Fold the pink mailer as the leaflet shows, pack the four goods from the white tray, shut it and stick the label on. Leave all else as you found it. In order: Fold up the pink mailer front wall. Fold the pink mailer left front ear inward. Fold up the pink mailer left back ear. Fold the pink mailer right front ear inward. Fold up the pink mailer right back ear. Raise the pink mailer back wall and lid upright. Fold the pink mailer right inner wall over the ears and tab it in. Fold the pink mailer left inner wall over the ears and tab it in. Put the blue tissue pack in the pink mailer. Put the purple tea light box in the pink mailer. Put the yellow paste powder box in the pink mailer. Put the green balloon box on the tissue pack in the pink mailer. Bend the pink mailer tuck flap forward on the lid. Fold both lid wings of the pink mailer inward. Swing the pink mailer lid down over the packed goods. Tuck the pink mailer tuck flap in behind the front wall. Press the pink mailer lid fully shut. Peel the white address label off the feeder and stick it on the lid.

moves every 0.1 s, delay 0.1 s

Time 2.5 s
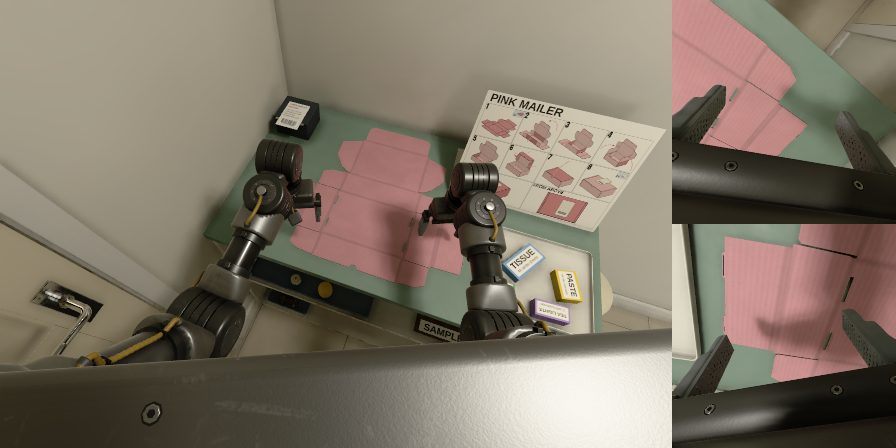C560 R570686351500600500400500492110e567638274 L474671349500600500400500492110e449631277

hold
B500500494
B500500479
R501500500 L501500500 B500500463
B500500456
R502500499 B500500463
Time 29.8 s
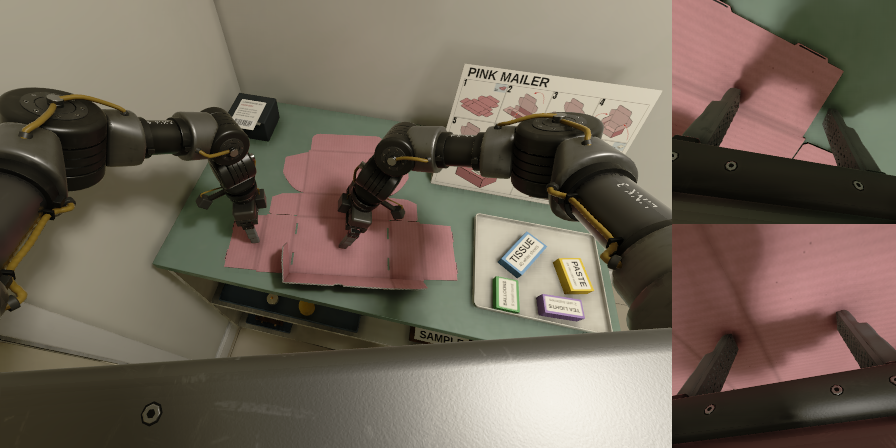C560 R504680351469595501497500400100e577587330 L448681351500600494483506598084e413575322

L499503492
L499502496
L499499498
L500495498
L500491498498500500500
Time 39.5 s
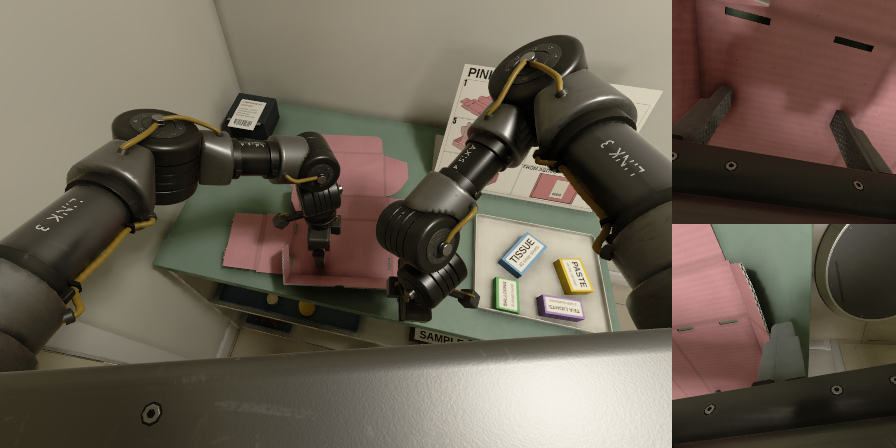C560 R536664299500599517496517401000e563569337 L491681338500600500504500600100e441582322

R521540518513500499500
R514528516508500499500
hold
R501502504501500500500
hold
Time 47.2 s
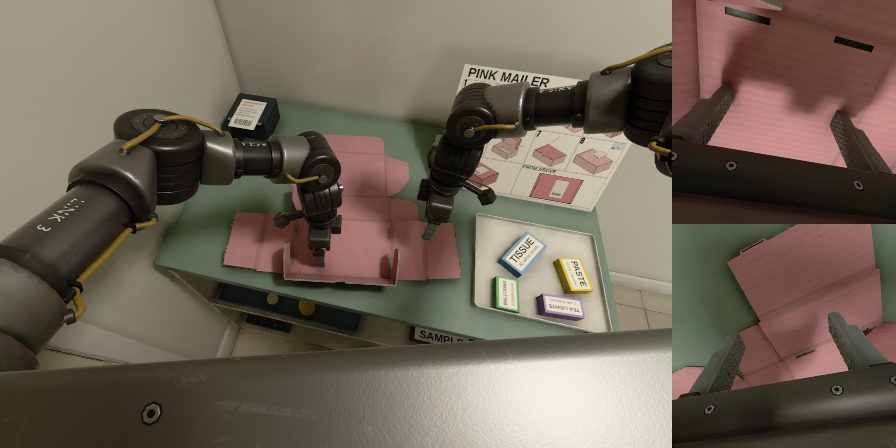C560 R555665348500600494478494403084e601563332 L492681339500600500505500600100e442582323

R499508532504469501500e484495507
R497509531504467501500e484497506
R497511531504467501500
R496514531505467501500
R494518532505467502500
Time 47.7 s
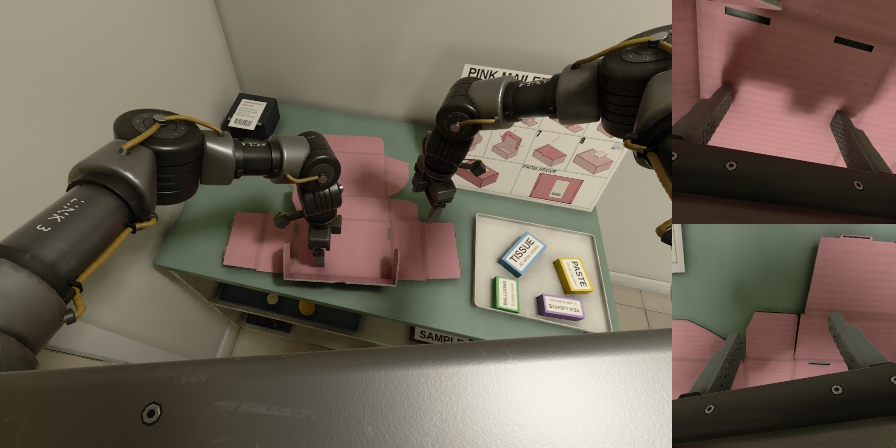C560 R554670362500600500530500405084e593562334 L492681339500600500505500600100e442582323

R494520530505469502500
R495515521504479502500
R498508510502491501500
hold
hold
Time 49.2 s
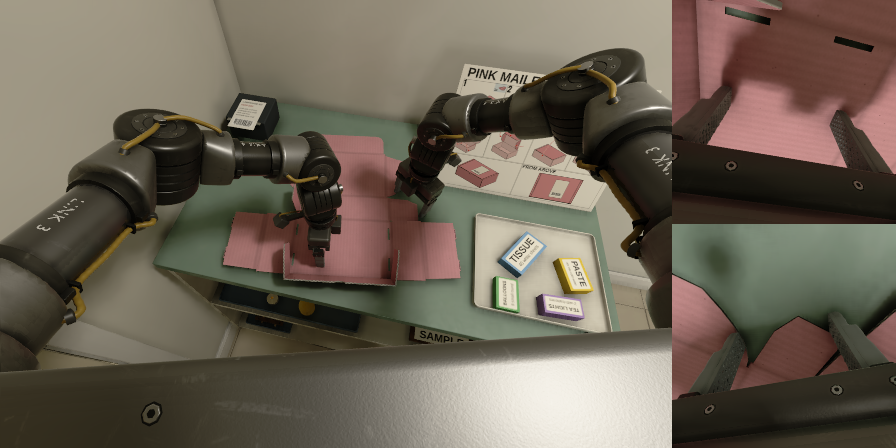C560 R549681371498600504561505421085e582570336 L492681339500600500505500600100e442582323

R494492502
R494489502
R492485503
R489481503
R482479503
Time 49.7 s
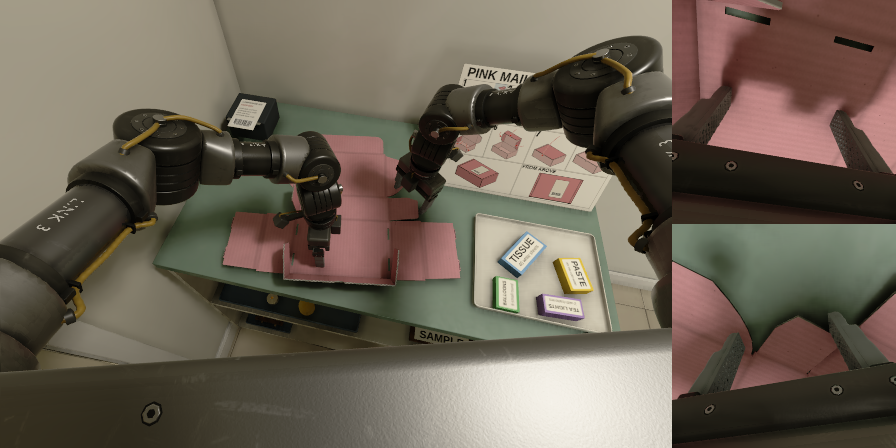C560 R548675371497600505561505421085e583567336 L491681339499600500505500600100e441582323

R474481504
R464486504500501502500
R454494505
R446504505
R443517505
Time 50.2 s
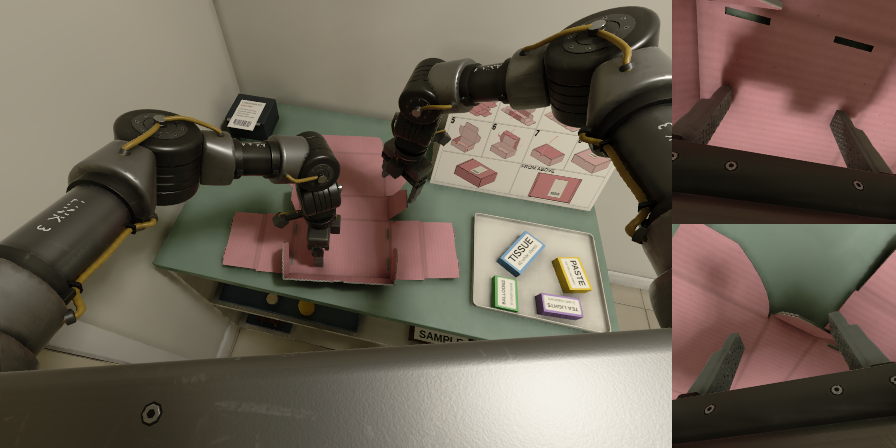C560 R536664372500600503562503421085e576560339 L491681339499600500505500600100e441583324

R449535505
R466547505
R487547504
R490529505 L499517500
R494516503 L500517500
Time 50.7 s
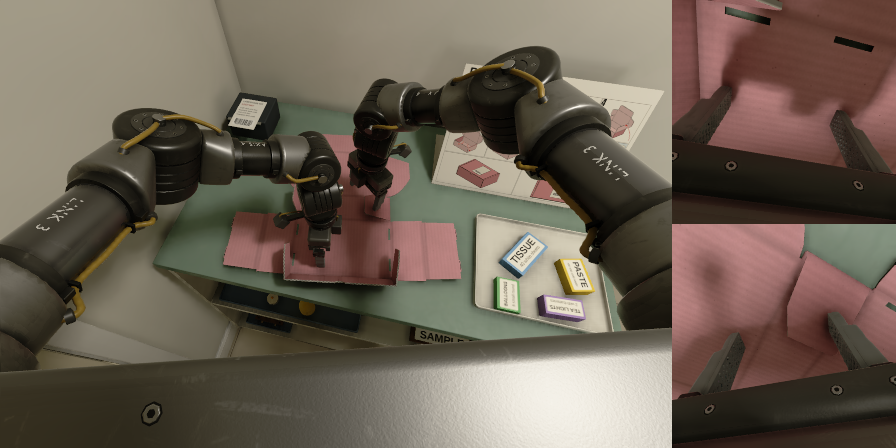C560 R518676372497600503560505420084e557570336 L491681338500600500505500600100e441582322

R498505503
R507486504e514483505 L500517500
R516469504500501500460
R520463507499507499460
R517468510497513499460
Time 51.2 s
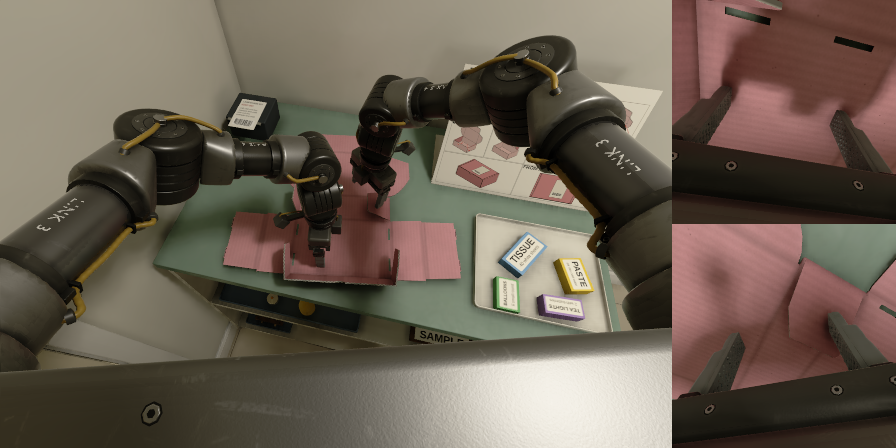C560 R521670372497600505559506420080e561568337 L492681338500600500505500600100e442582323

R514477513495517498460
R514484515495518498460
R514492513497518499460
R516498511499519500462
R517503510499519500500
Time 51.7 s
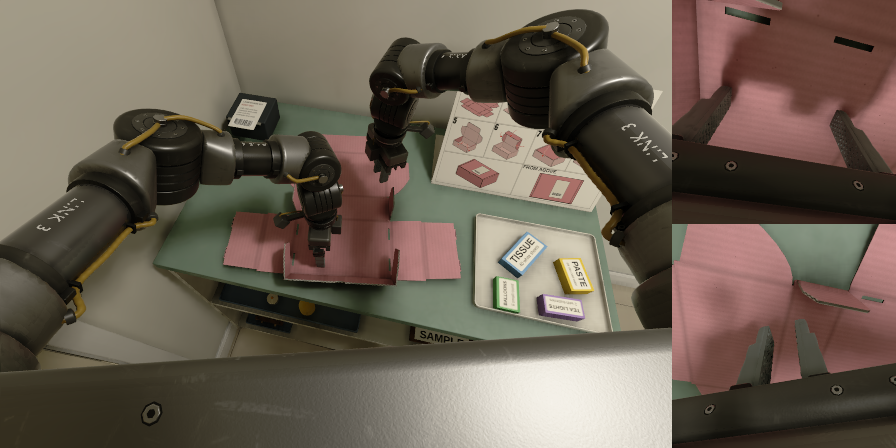C560 R528660377500600501534501406016e565561338 L492681338500600500505500600100e442582323

R516506510499519500500
R514512507499518500500
R511519505500516500500
R508527502500514500500
R506530501500512500500
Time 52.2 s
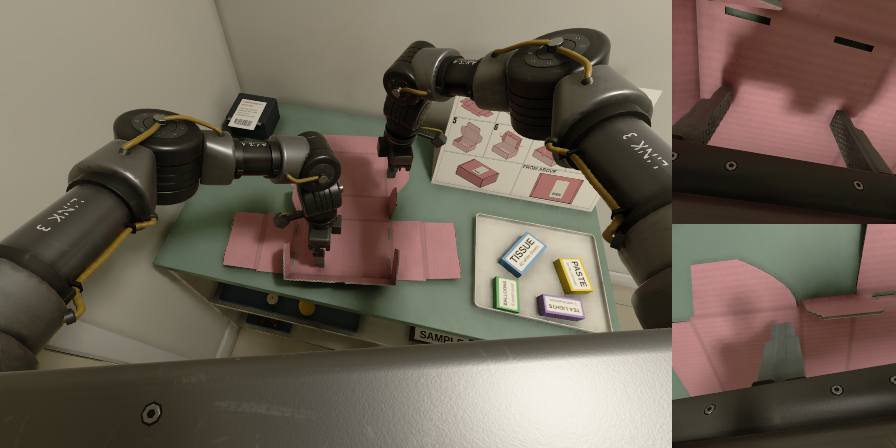C560 R535665380500600500504500400000e567565338 L492681338500600500505500600100e442582323

R503523500500508500500
hold
hold
hold
R501502496
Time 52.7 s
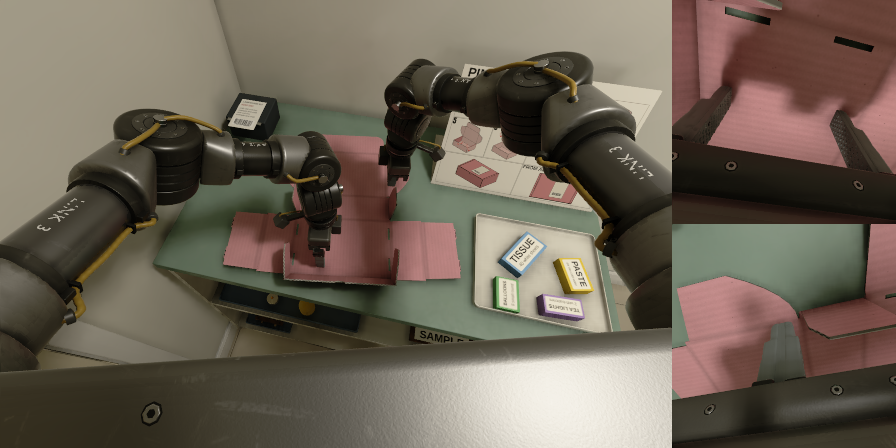C560 R536671379500600501495501400000e567571337 L492681339500600500505500600100e442582323

R501500489500500500500
R502497487504500499500e526490500
R502493489509500499500
R501491491513500499500
R500491490515500499500
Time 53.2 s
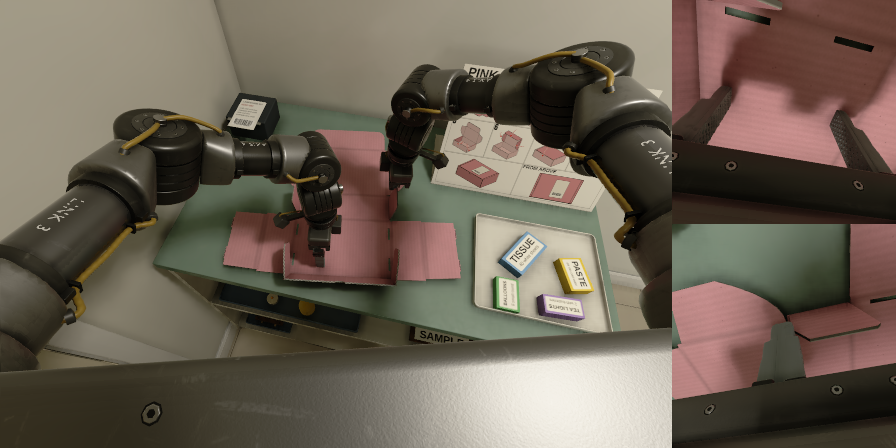C560 R537669374501599510495510401000e576568337 L492681338500600500505500600100e442582323

R499492490517500499500
R499493489517500499500
R499494488517500499500
R499495487517500499500
R499495484517500499500
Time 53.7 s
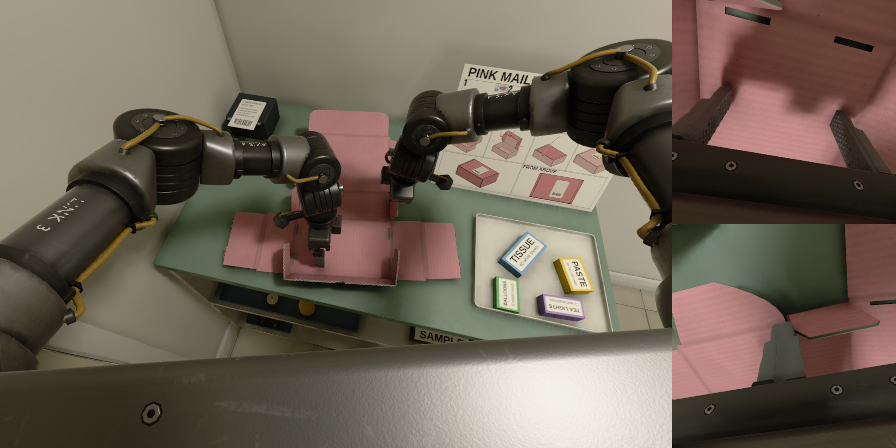C560 R536663369502591541495541409000e586566335 L492681338500600500505500600100e442582323

R498495480516499499500
R498497474510499500500e493507499
R497499470e490504501
R497503468499500500500
R498507468
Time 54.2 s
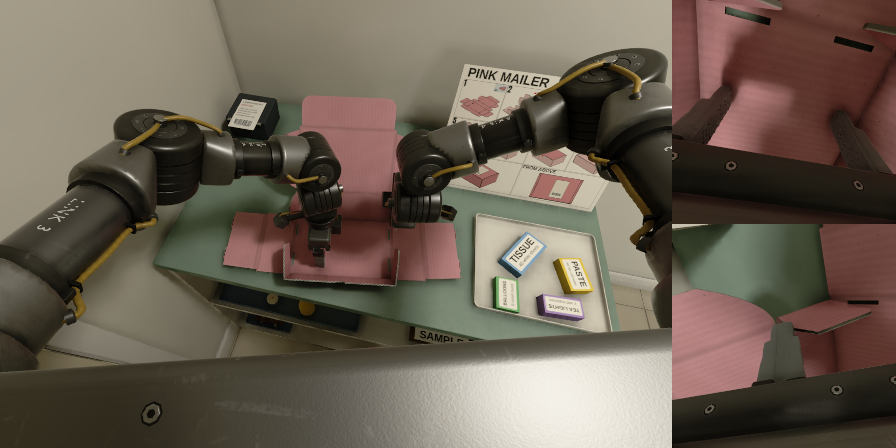C560 R536659358502581559495559419000e585569335 L492681339500600500505500600100e442582323

R498510472e479507502
R499511478e477502503 L500514500500499499460
R499509487e482499503 L500497499500500499460
L500478497501501500460
L499464498504508501470
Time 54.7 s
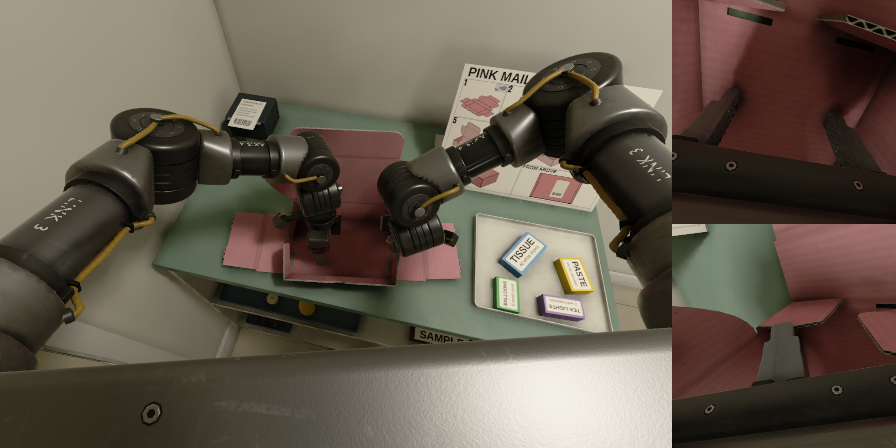C560 R535662346503582558496558419000e576571335 L492680337500600500505500600079e441582322

L497461497507516502500
R501502500 L495468496509523502500
L493473497511528503500
L492477498512530503500
L492480498512531504500e492477505
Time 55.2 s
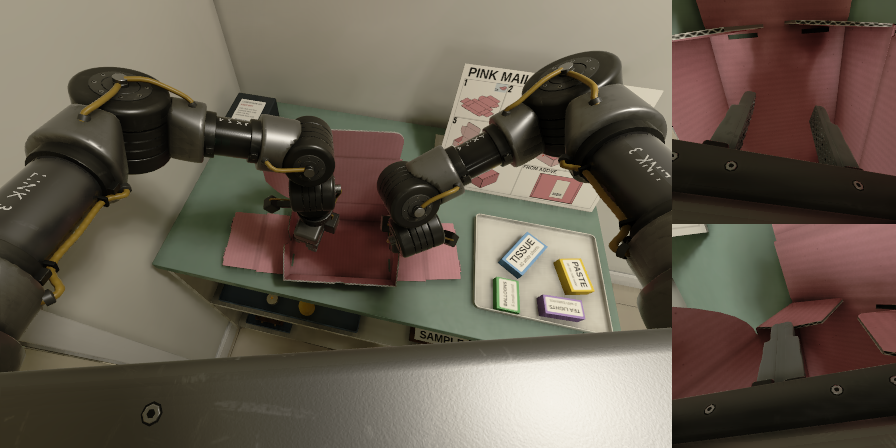C560 R535662345503582558496558418000e576571335 L490663335499599515538487591056e436571325

L489485498509531505500e492479504
L487490499507531507500
L483494501506531509500
L481498501506530510500
L480500501506530510500
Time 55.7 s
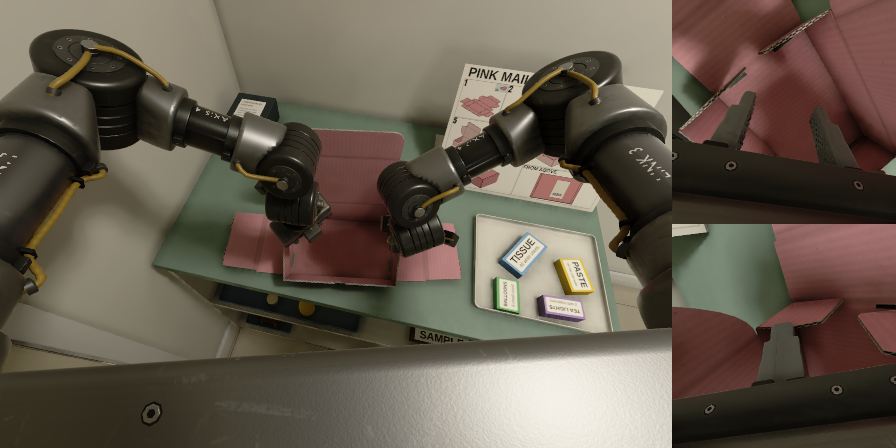C560 R535662345503582557496558418000e576571335 L483657335500596529581483556056e432561327

L481500502506531510500
L480500502505531510500
L481500501505529509500
L488500501503519506500e489494500
hold
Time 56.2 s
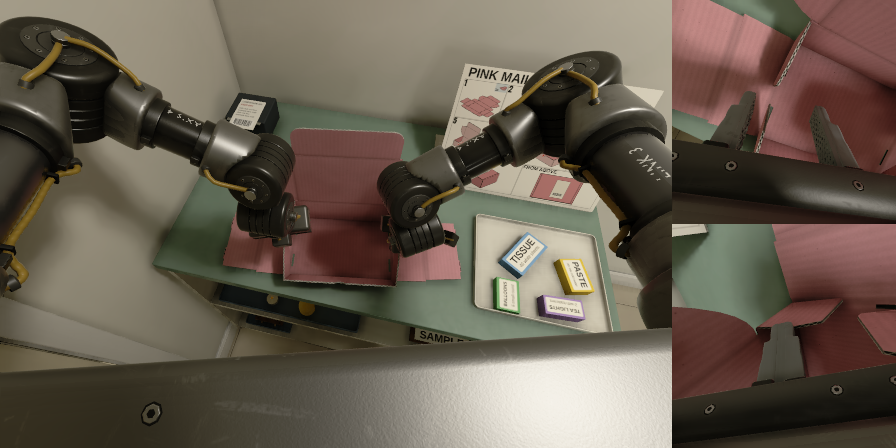C560 R535662345503582557496558418000e576571335 L474657335502593537600495508056e425558327

L500500501
L501501500500500500500
hold
hold
L500518500502503501500
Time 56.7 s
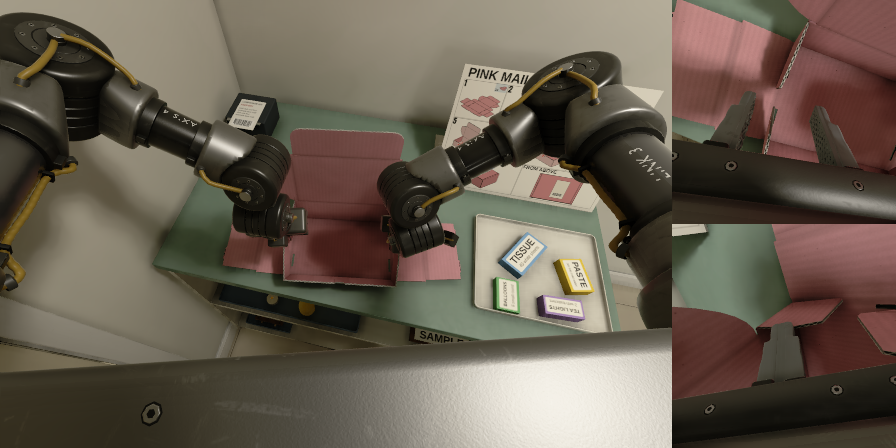C560 R535662345503582557496558418000e576571335 L473657335502593538600496505056e424557327

L501535501504506502500
L502544501505507503500
L502540503505506503492e498543490
L501532503504504502500
L500524505
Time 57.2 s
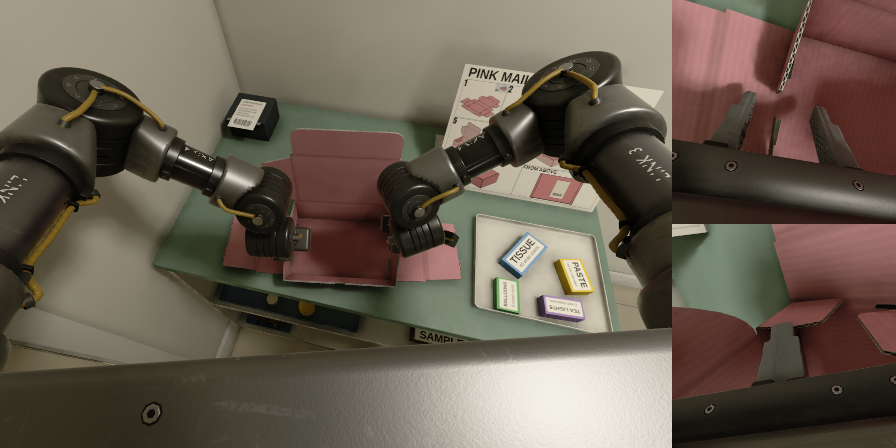C560 R535662345503582557496557418000e576571335 L474673336502590543600500496056e425571325

L501514510
L502508515500500499496
L501509517
L501511519
L501513516
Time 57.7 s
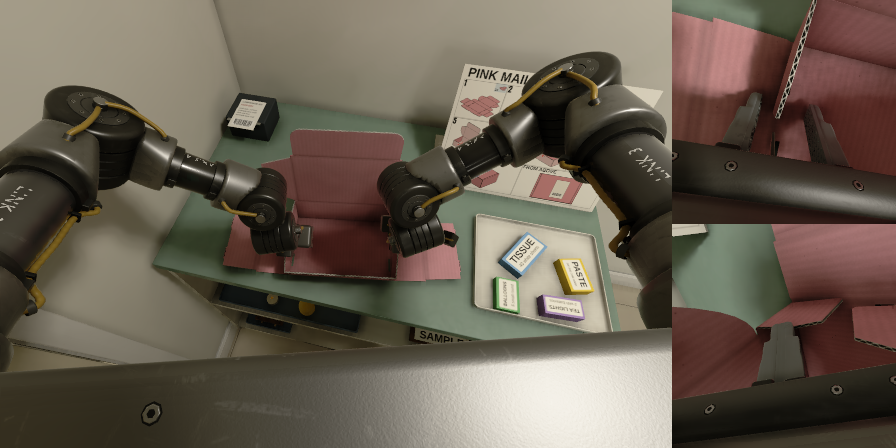C560 R535662346503582558496558418000e576571335 L474678342502590543600500495044e423576323

L501514512502500500460
L500512506503500500460
L500509501503500500470
hold
hold
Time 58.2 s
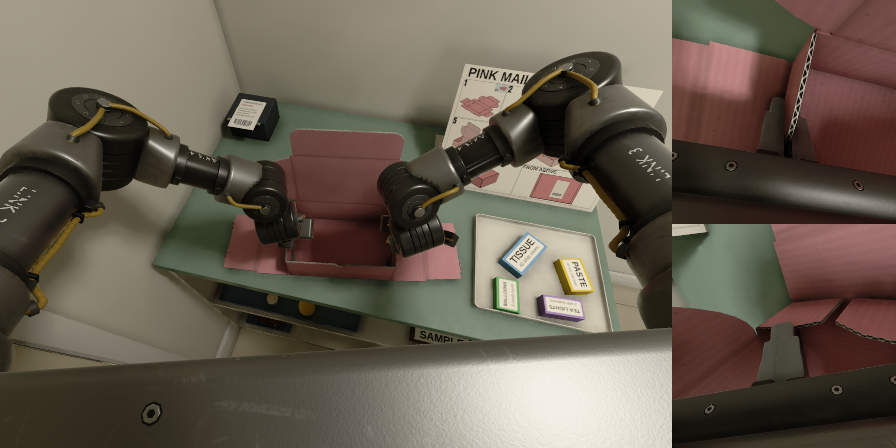C560 R535662346503582558496558418000e576571335 L474680347502591541600500495003e424576323

hold
L501508499
L501511499
L501513499e498514495
L501514499
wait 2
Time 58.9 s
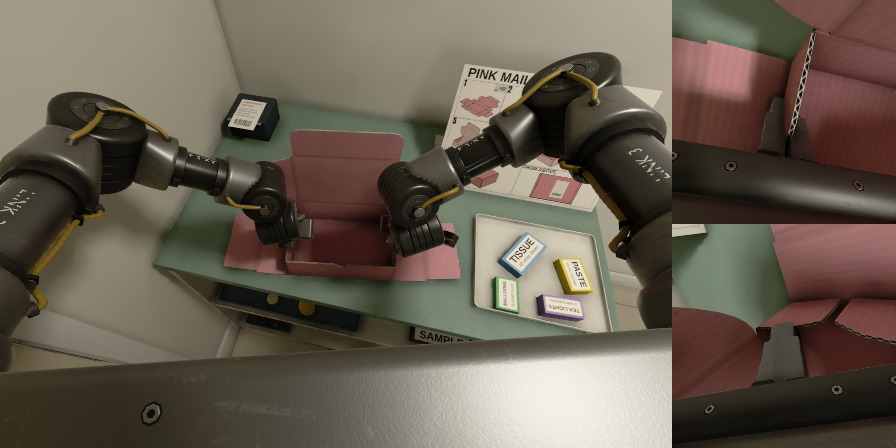C560 R535662346503582558496558418000e576571336 L474680347502591542600500495002e423578323

R506490499494488494500
R514481496488476489500
R523483494486469488500
R529495491487466490500
R531502491488465492500
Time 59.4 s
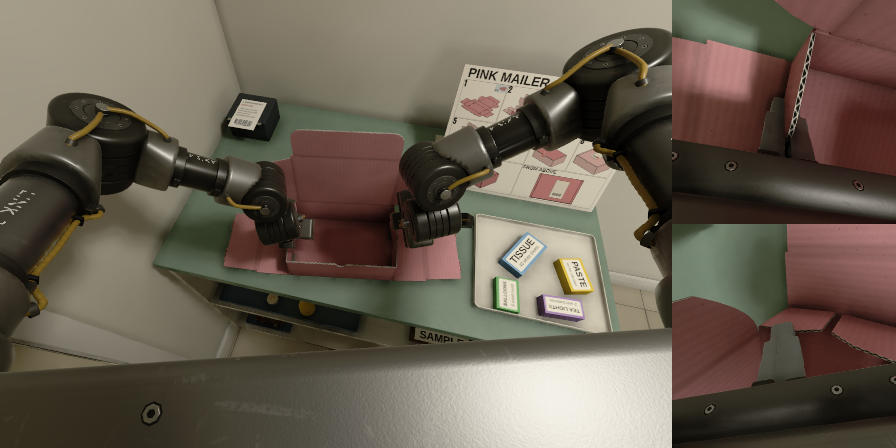C560 R540657344499588548523547415000e588563335 L474680347502591542600500495002e423578323

R532504491488465492500
R532504491488465492500e547487478
R532505491488464492500e536486481
R532506491488464492500
R532508492489465492500
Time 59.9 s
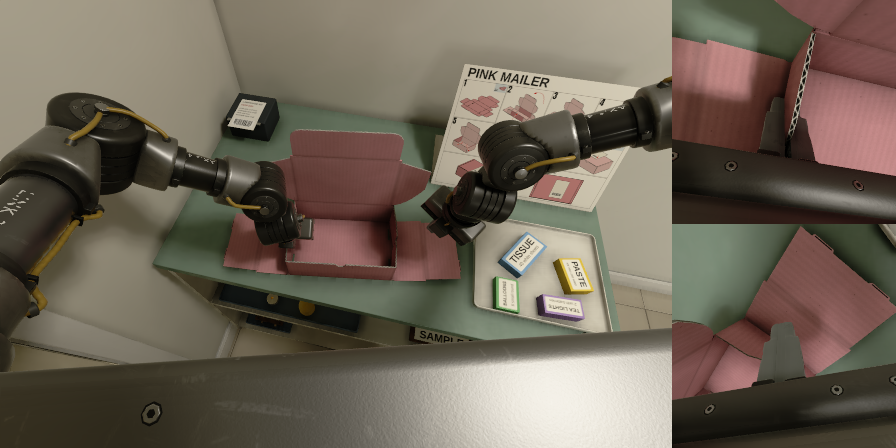C560 R555659338491596526574524437000e614557325 L474680347502591542600500495002e423578323

R534515493490467495500e524505482
R535524495492470498500e525514479
R537534496493473501500
R535537499495476504500
R523527500497484503500e513514486
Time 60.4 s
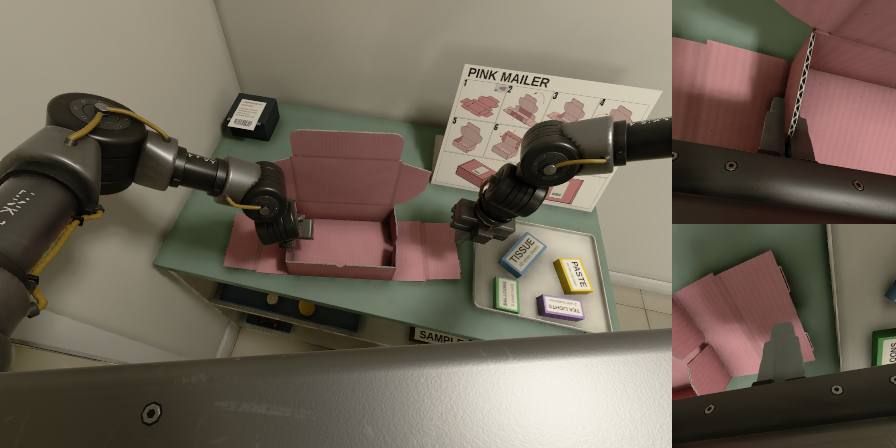C560 R572667335489599505598512482000e626560317 L474680347502591542600500495002e423578323

Re506508493
hold
R499500502
R500501502
R499509501
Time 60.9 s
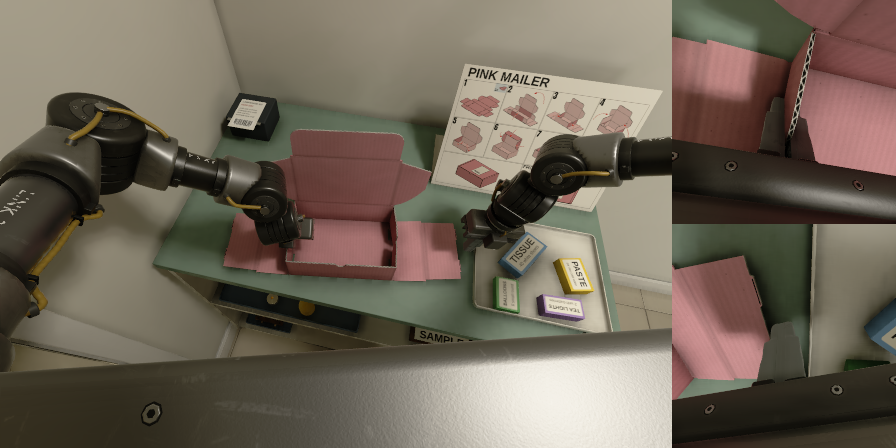C560 R578674334486599501599514496000e629564313 L474680347502591542600500495002e423578323

R496521500
R492522500
R489509502500501500500
R487490503
R487475502501500500500
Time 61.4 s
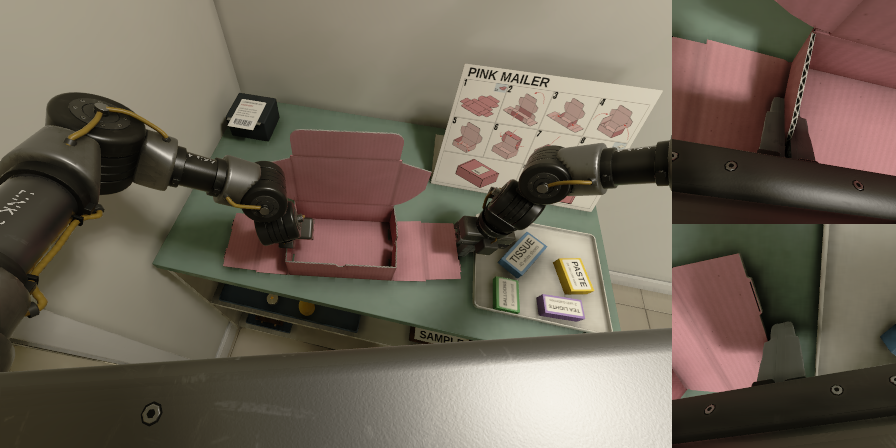C560 R576680334486599501599514495000e626568315 L474680347502591542600500495002e423578323

R483466504503500501500
R476462506506501501500
R469461509508501500500e492479511
R466462511511502500500e486480514
R463466513513502499500
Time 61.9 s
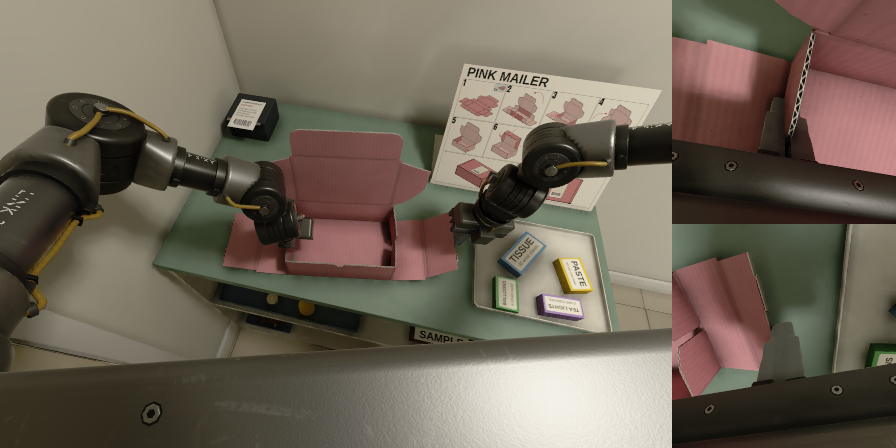C560 R567664335487599508599514495000e625560317 L474680348502591542600500495002e422578324

R461471514514502498500
R458477515515502496500
R455484515515502494500 L500514499
R454491514515501492500
R456498513513501492500e413497532
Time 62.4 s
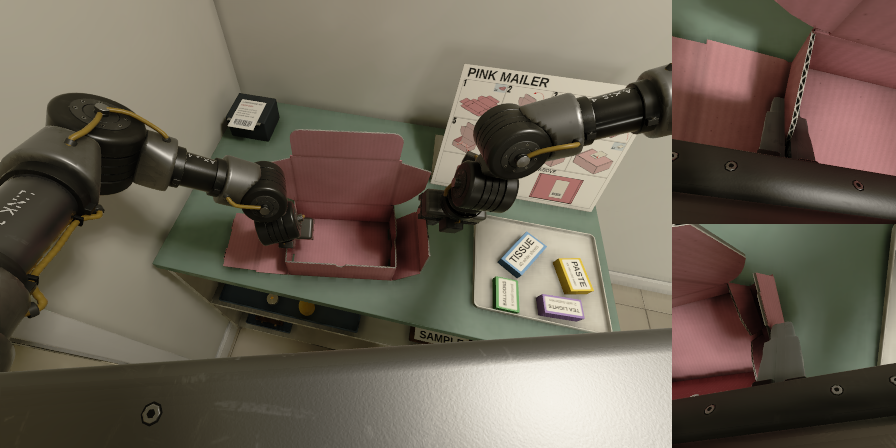C560 R549650340492595531599510495000e607554330 L474680347502591542600500495002e422578323

R462504511510501494500
R470510508506500495500
R481515505503500497540
R494519503501500498540
R502521502500500499540
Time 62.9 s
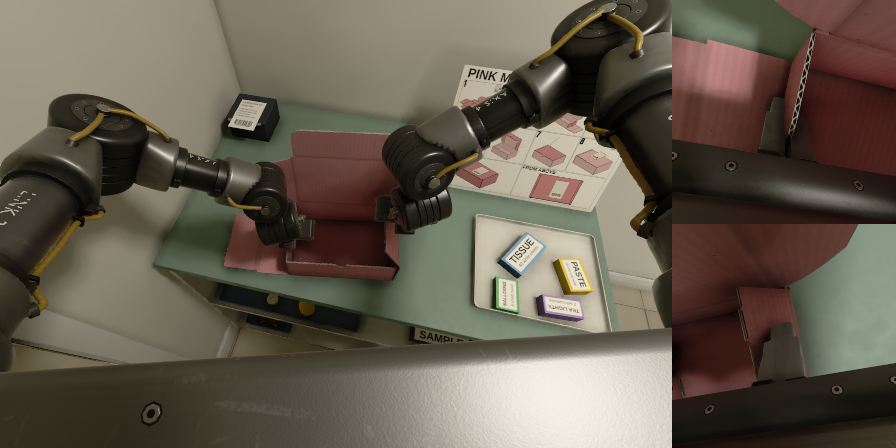C560 R532653343501589545600501495000e576557338 L474680347502591542600500496002e423578323

R505523502500500500540
R503524502500500500539
R500523502
R495522502499500500507
R493522502
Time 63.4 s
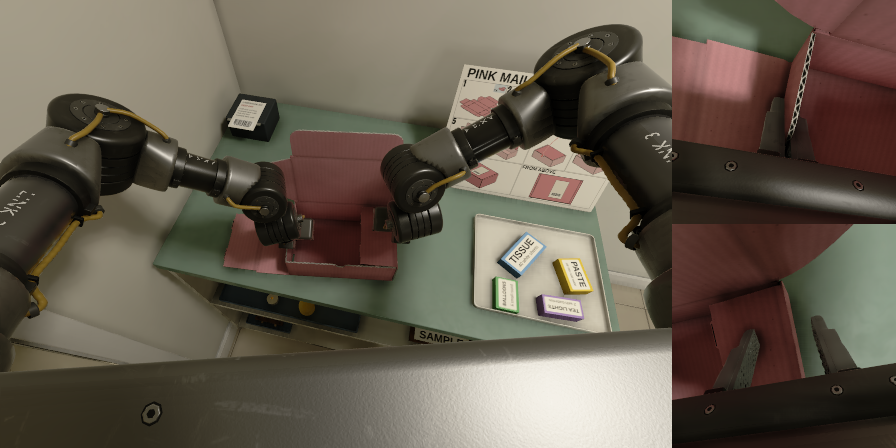C560 R533662343502589546600501495056e576565337 L474680347502591542600500496002e422578323

R493522502499500500491
R496522502e493514497
R498523501500500500495
R500523502
R501519502
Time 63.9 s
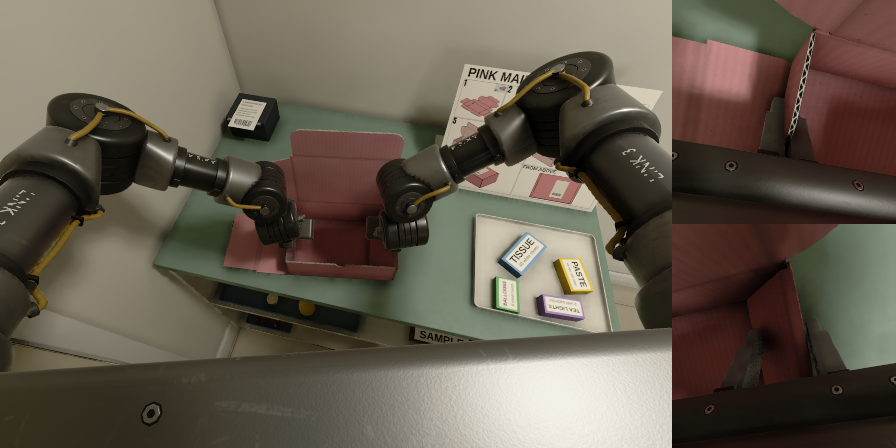C560 R530672343502589546600501495042e574572336 L474680347502591542600500496002e423578323

hold
hold
hold
R502502501499500499495
R504503501499500499483e508505498
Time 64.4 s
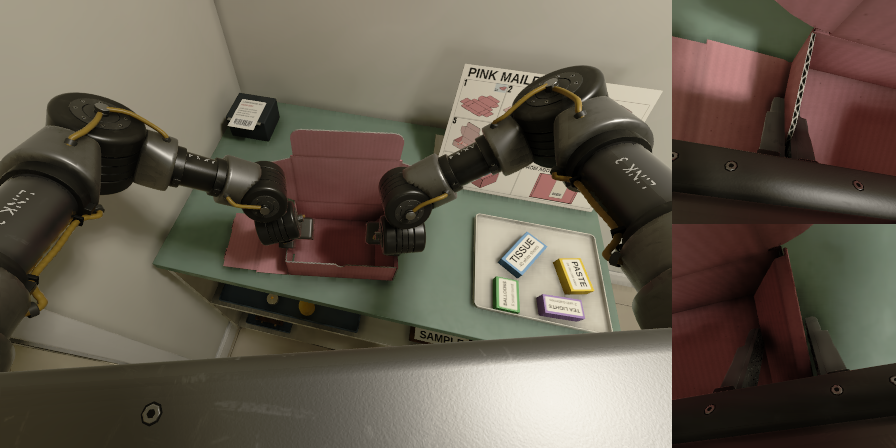C560 R531676344502589546600501495043e575575335 L474680347502591542600500496002e423578323

R507502501
R508501501500500500477
R507501501
R505502502
hold
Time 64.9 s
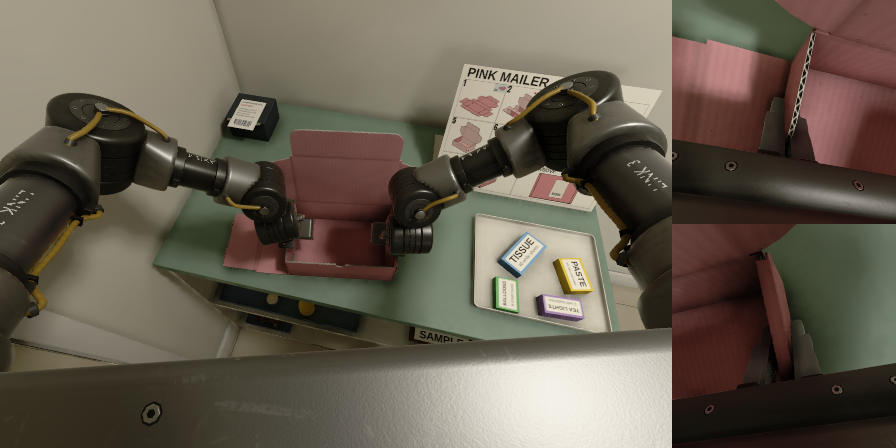C560 R533676343501589546600502495015e579576334 L474680347502591542600500495002e422578323

hold
R502502502499500498493
R502502502499500498493
R499502502500500499495
R499502502500500500495
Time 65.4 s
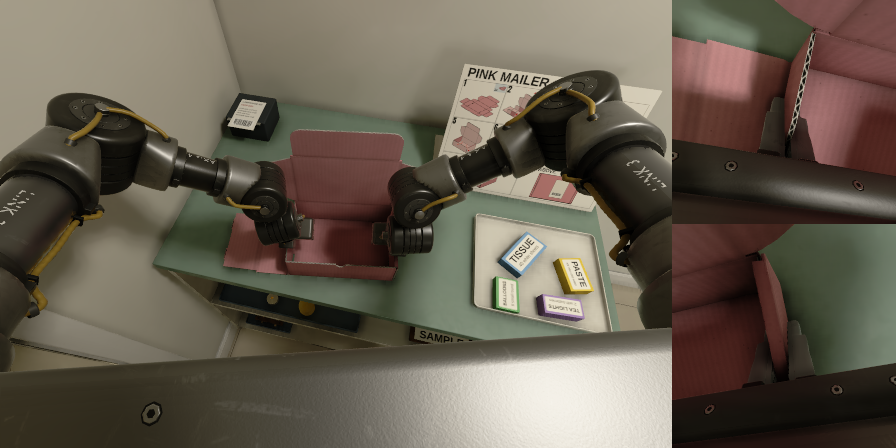C560 R534676343502589546600500495009e579576334 L474680347502591542600500495002e423578323

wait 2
R499508502500500500505
R499514502
R499519502
R500523502500500500505e504518494
R500522502
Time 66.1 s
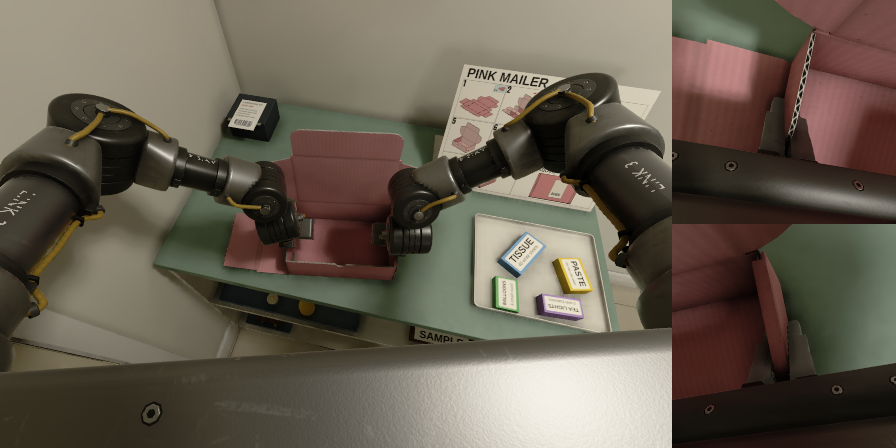C560 R534677344502589546600500495009e579577334 L474680348502591542600500495002e423578324

R500520503502500501505
hold
hold
R500518504503500500500
hold
hold
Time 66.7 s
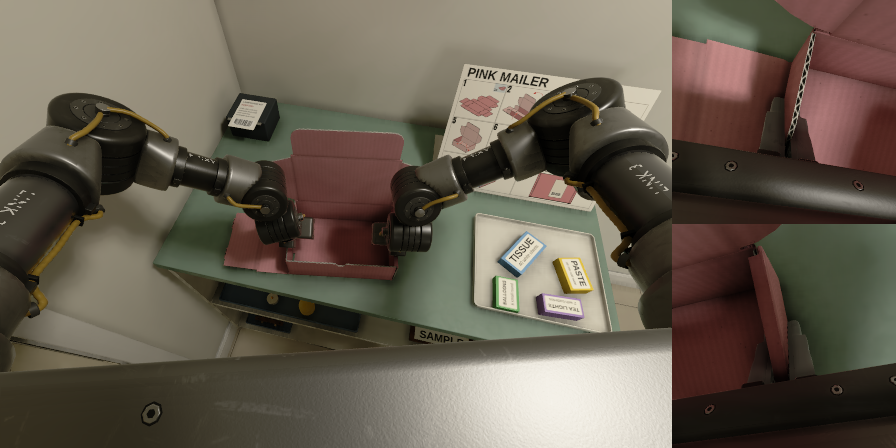C560 R534678344502590543600500495009e581578334 L474680348502591542600500495002e423578324

hold
L500508498
L500502498503500500528
L501501498
hold
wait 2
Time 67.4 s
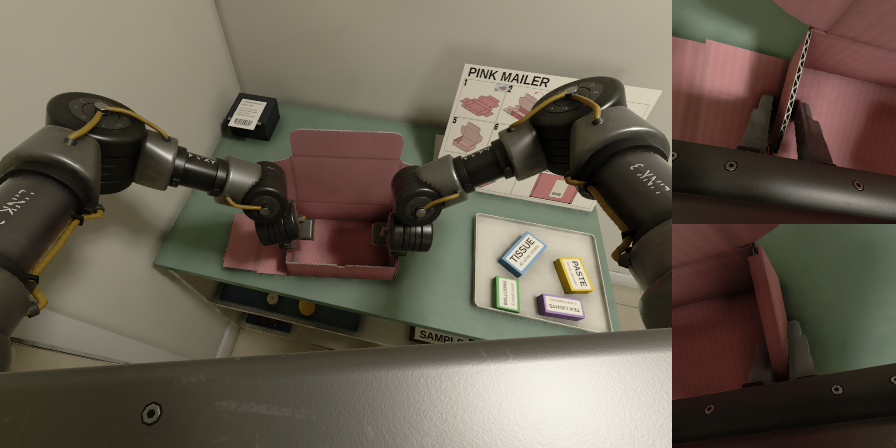C560 R534678343502591542600500496009e582578334 L475679347502590543600500496030e423578324

L500504501
L500502500
L499490494499500500500
L499475487497500500500
L499463486496500500500e496473507
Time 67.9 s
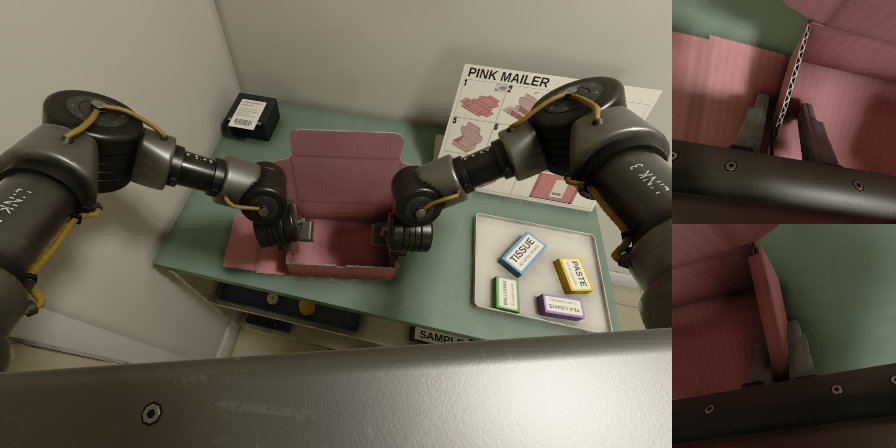C560 R534678343502591542600500496009e581578334 L474676345502591542600500495030e423577324

L498459486496500500500e497467508
L495456487
R501516504 L493457489
R501510504 L495472494
R503504504 L496489501498499500470
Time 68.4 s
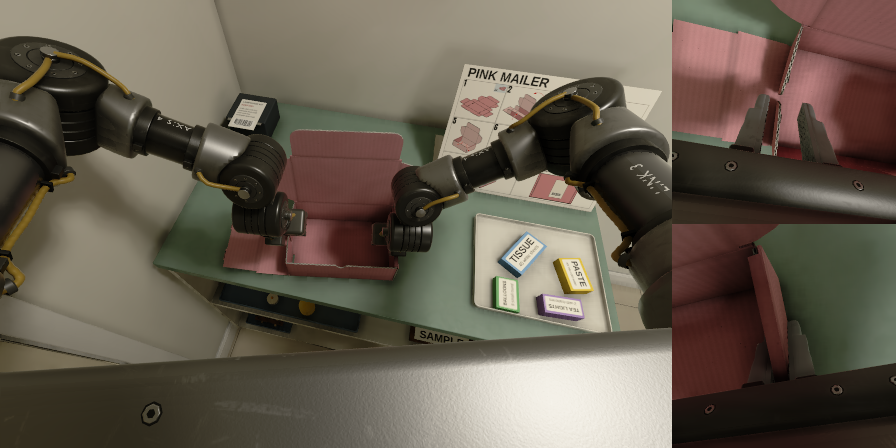C560 R534678343502591542600500496009e581578333 L472656337502592539600500495030e420562327

R511503503504504500500 L492502514493498499500
R521503502504508500500 L484507525488498498500
R526503499504509499500 L479509532485498496500
R529503497504508499500 L479509533484498495500
R530503497503508499500 L479509533484497495500
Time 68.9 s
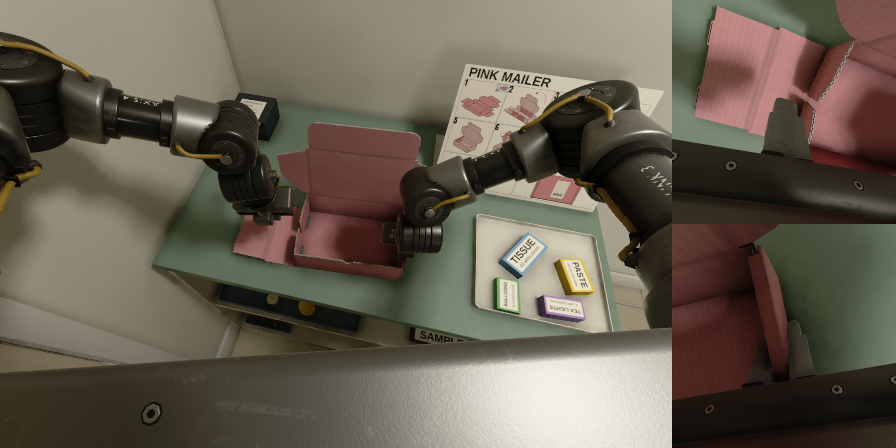C560 R542678342506590543599500485009e586578331 L466657345505597523600496499000e411559324

R529504498503508499500 L479511531485498496500
R519509500503505499500 L476520524489506497500
R509513501 L473529514493514497500
R505514501 L471536508495518497500
L473535508495518497500
